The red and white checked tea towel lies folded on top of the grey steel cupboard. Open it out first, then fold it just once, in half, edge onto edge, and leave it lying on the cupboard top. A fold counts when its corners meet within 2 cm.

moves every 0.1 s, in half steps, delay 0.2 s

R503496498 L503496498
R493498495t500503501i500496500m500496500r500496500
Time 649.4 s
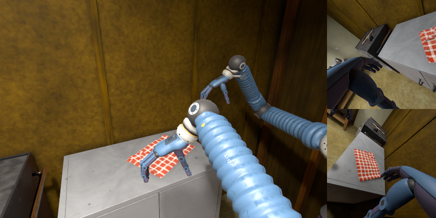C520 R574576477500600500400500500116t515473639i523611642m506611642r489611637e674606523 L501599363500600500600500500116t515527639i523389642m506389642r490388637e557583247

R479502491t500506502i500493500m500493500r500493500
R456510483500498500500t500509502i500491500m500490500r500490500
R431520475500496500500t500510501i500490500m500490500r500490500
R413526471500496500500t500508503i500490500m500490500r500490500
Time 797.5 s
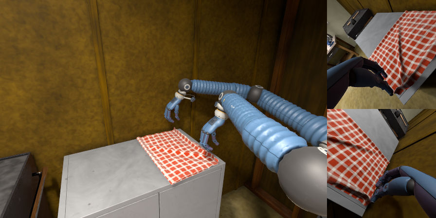C520 R520614511513597521406519470028t515520644i523563642m506563642r489564638e655574517 L558614430520598508594479527032t515482645i523436642m506435642r489435638e567558307

hold
hold
hold
R508486491t500496500i500504500m500503500r500503500 L501488490t500503500i500496500m500496500r500496500e505492504
R517476481t500493500i500507500m500507500r500507500 L501478481t500507500i500493500m500493500r500493500e509474495
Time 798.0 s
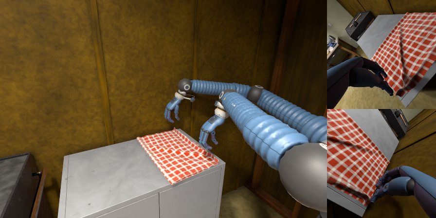C520 R520614511514597521407520470028t515520644i523563642m506563642r489564638e654574517 L557613430518598507594481527032t515482645i523436642m506435642r489435638e567557307

R525460467t500490500i500509500m500509500r500509500 L500464468t500510499i500490500m500490500r500490500e513456481
R533448456t500489499i500510500m500510500r500510500 L501452458t500511499i500490500m500490500r500490500e509460474
R537442452t500489499i500510500m500510500r500510500 L499446450t500511499i500489500m500490500r500490500e502474467
R536442450t500489498i500511500m500511500r500511500 L499444450t500511498i500490500m500490500r500490500e501480465
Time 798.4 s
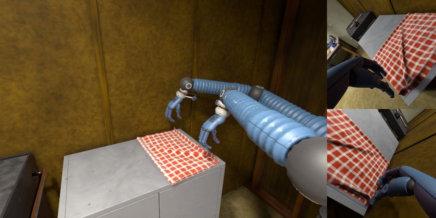C520 R523609506513597521406519470045t515511644i523571642m506572642r489572638e657574518 L557608426518598507594481527050t515491644i523426642m506426642r489426638e569548301

R537444452t500489498i500511500m500511500r500511500 L498448451t500510498i500490500m500490500r500489500e507470468
R534446455t500490498i500511500m500510500r500511500 L499450457t500510498i500490500m500489500r500489500e520448470
R529456465t500490501i500510500m500510500r500510500 L499458466t500509502i500489500m500489500r500489500e519456480
R520468475t500491501i500509500m500509500r500509500 L502470476t501502502e510478490
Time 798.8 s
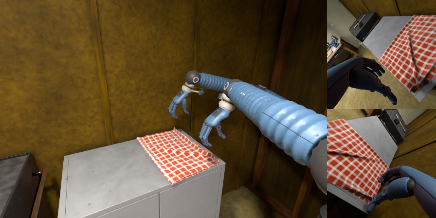C520 R530599497513597521406519470070t515499643i523584642m506584642r489585638e659574518 L557599417518598508594481527074t515503642i523414643m506414642r489414638e570543294

R511484487t501496500i500505500 L502486487t500505499
Rt500496498
Rt500498498 Lt500504498
hold
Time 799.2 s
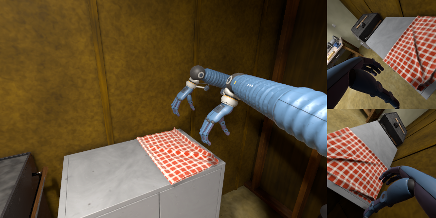C520 R534593492513597521406519470093t515488643i523596642m506596642r489597638e661573518 L556593412518598507594481527093t515512643i523404643m506404642r489403638e573536289

Lt500501498
hold
R503496496
L501496497
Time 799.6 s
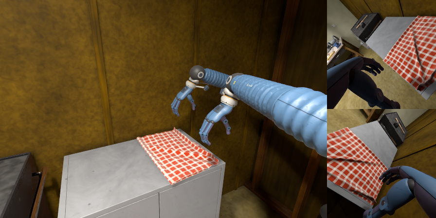C520 R534592492513597521407519470095t515486641i523596642m506596642r489597638e661572518 L556593412518598507594481527095t515513641i523404643m506404642r489403638e573536289

hold
hold
hold
hold
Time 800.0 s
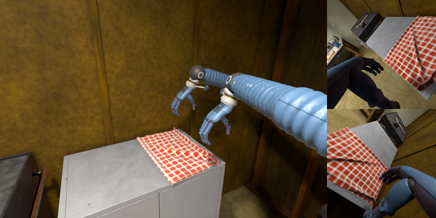C520 R534593492514597521407520470095t515486641i523596642m506596642r489597638e661572518 L556593412518598507594481527095t515513641i523404643m506404642r489403638e573536289

hold
hold
hold
hold
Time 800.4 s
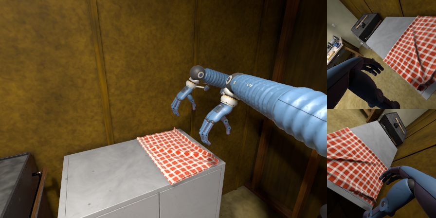C520 R534593492514597521407519470095t515486641i523596642m506596642r489597638e661572518 L556593412518598507594481527095t515513641i523404643m506404642r489403638e573536289

hold
hold
hold
hold
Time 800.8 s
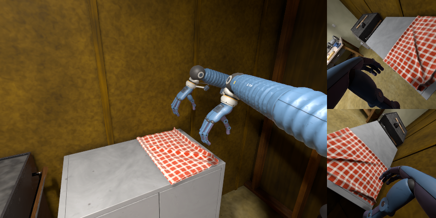C520 R534593492514597521407519470095t515486641i523596642m506596642r489597638e661572518 L556593412518598507594481527095t515513641i523404643m506404642r489403638e573536289

done
